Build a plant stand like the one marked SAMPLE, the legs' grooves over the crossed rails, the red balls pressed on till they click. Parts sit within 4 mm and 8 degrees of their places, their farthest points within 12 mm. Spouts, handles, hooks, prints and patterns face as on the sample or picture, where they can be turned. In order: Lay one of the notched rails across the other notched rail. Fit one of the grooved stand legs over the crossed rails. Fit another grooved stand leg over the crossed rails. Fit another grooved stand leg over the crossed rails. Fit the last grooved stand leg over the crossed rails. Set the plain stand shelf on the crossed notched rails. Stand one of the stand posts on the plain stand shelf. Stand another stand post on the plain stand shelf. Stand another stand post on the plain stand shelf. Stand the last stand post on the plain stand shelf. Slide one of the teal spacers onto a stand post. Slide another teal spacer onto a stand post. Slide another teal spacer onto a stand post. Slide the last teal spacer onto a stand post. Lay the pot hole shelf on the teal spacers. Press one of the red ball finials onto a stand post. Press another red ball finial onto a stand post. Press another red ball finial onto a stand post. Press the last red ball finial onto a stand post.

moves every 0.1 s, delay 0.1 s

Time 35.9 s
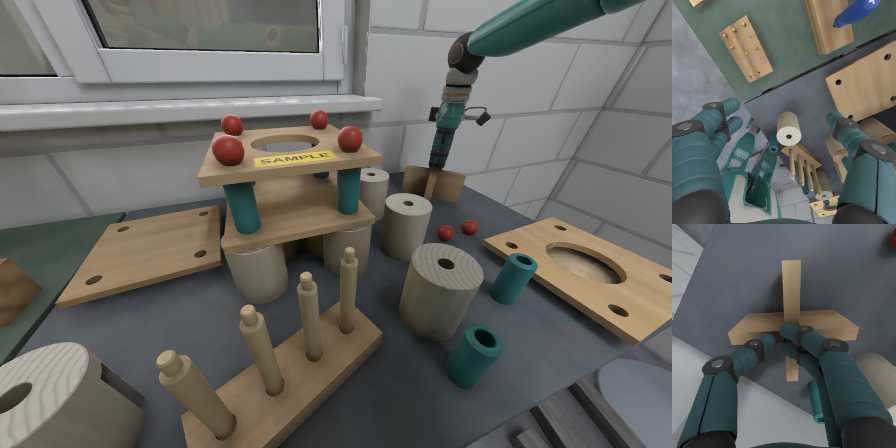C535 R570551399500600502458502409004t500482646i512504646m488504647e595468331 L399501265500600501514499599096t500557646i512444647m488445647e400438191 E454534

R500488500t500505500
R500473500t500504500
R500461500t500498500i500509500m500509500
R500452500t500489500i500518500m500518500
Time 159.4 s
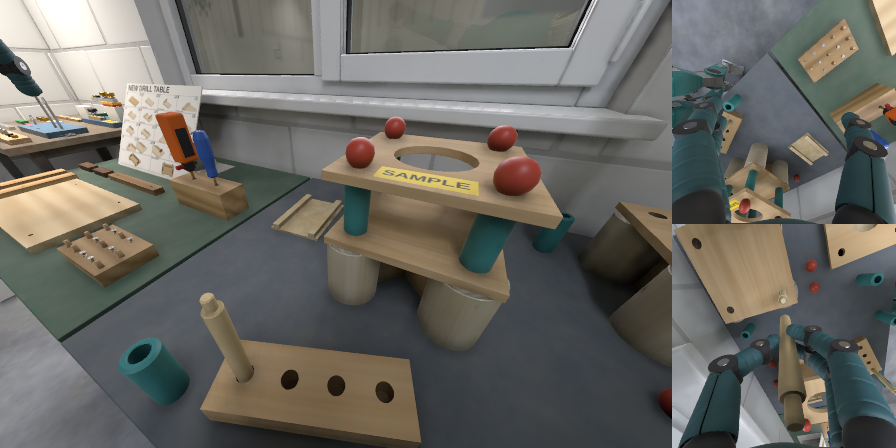C535 R608495298500600500432500427005t500489644i512511646m488511646e639443231 L420502308500600500465500594126t500575646i512426647m488426647e377436247 E500534

R560498510500521499500
R559498510500521500500
R559498510501520500500
R559502511501520499500t500513494i500489495m500489495e498503509
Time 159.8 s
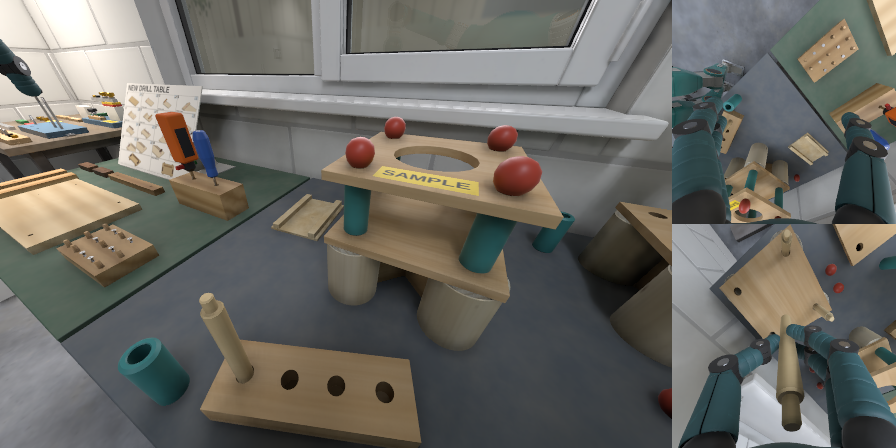C535 R635494303499600499412499452005t500489644i512511646m488511646e639443228 L420502308500600500465500594126t500575646i512426647m488426647e377436247 E500534

R555511510500520499500
R550521510500518499500t500512494
R538536507500513499500
R526546505500509499500
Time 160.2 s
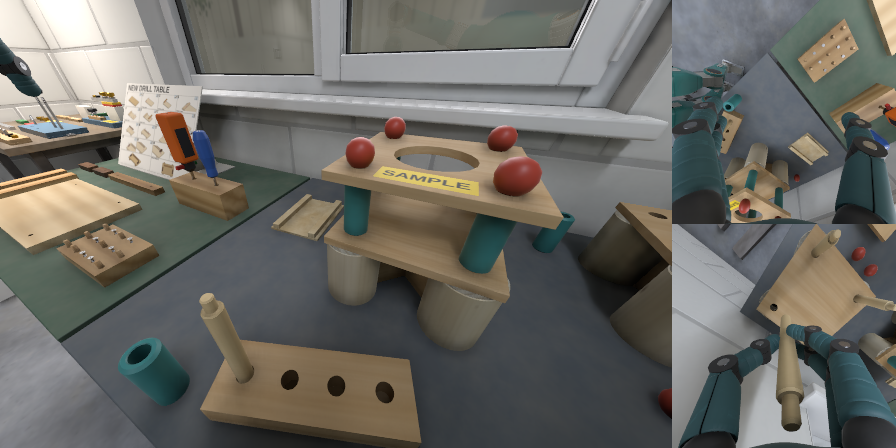C535 R658501307500600499402500478005t500489644i512511646m488511646e638447234 L420502308500600500465500594126t500575646i512426647m488426647e377436247 E500534

R513546503
R505541502501502499500t500514494m500488495
R500530501
R499519500
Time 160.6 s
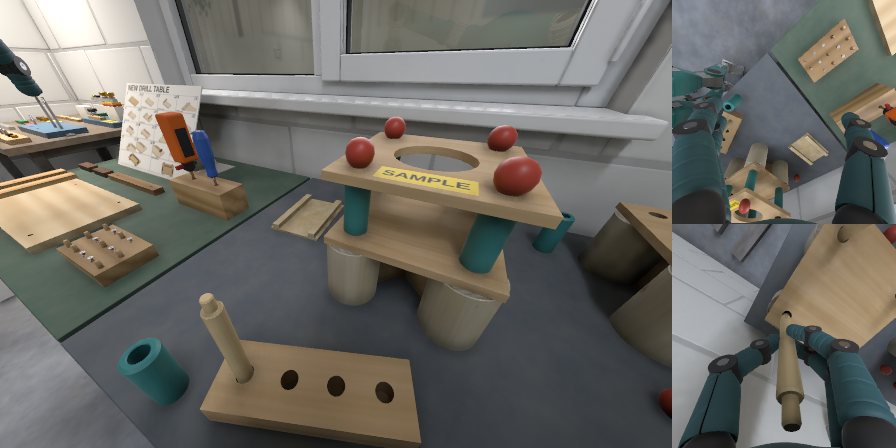C535 R663520308501600500401501484005t500489644i512511646m488511646e639453237 L420502308500600500465500594126t500575646i512426647m488426647e377436247 E500534

R499509500
R500503500
hold
hold
hold
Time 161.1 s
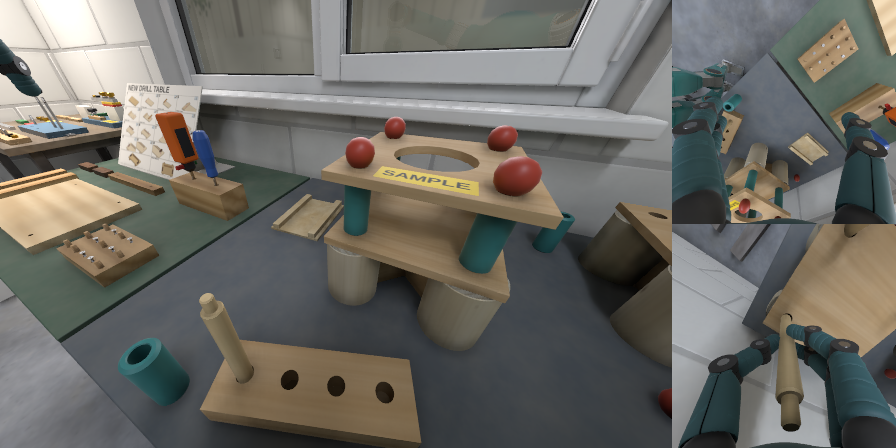C535 R663523308501600500401501484005t500489644i512511646m488511646e639455237 L420502308500600500465500594126t500575646i512426647m488426647e377436247 E500534

E492500
E469500
E435500
E403500
E382500
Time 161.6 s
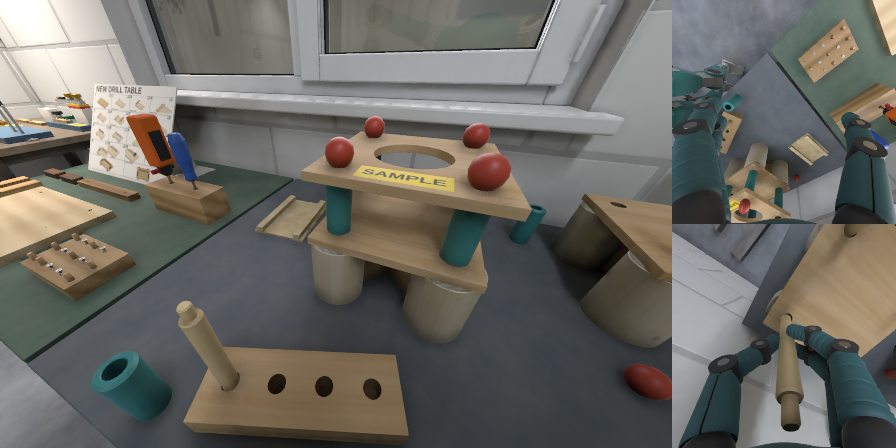C535 R653523325501600500404501473005t500489644i512511646m488511646e637455252 L411502298500600500455500589126t500575646i512426647m488426647e376436233 E494534

E379500
E393500
E424500
hold
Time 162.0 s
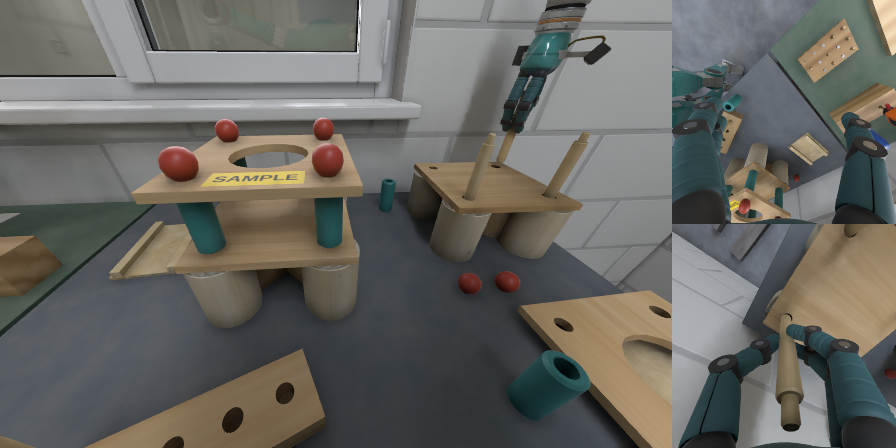C535 R589523385501600500428501430005t500489644i512511646m488511646e609455313 L389502246500600500418500557126t500575646i512426647m488426647e390436171 E465534

hold
hold
hold
hold
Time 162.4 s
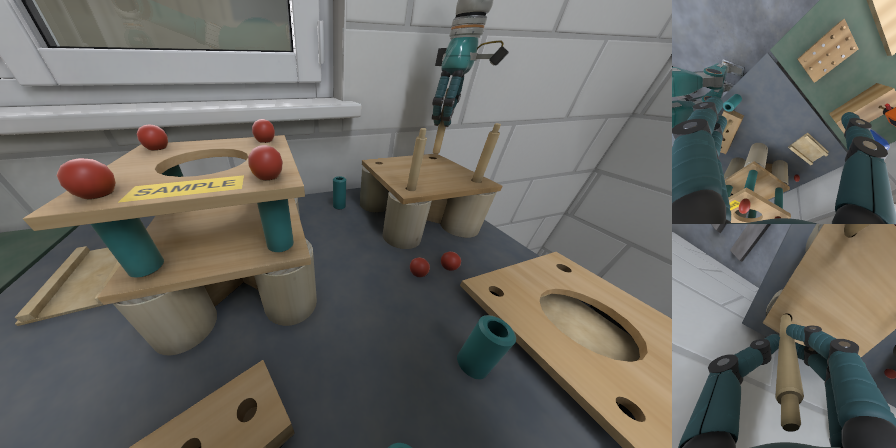C535 R565523395501600501439501421005t500489644i512511646m488511646e596455327 L388502229500600500411500545126t500575646i512426647m488426647e399436156 E457534

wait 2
R499503500500500501500
R498506500501500502500
R498508500
R499509500
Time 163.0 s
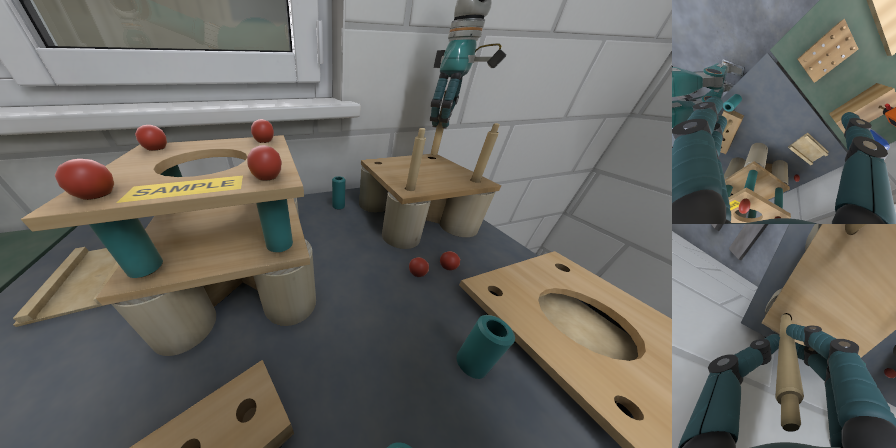C535 R565524396499600501439500421005t500489644i512511646m488511646e596455327 L388502229500600500410500545126t500575646i512426647m488426647e399436156 E457534

R499513500t500513494m500489495
R500515500
R500515500
R501515500
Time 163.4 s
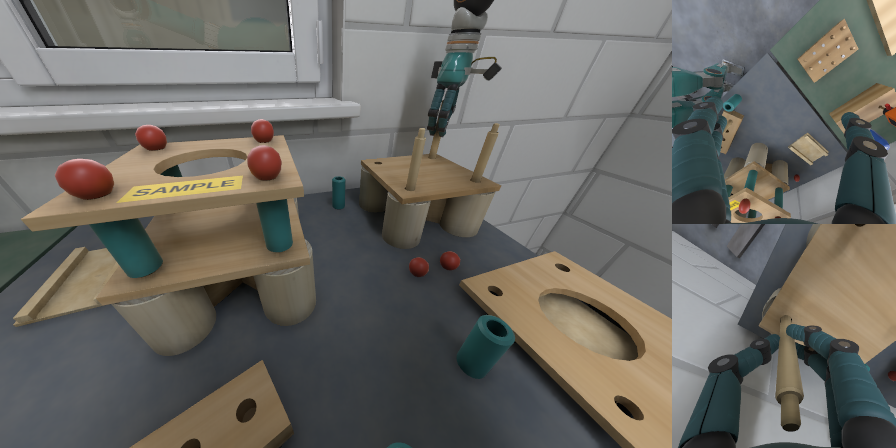C535 R564530396499600501439500421005t500489644i512511646m488511646e596457328 L388502229500600500410500545126t500575646i512426647m488426647e399436156 E457534

R501518499
R500521499t500514493i500489495m500489495
R500521500t500516492i500488495m500488495
R501520500t500517492i500487495m500487495e497504502
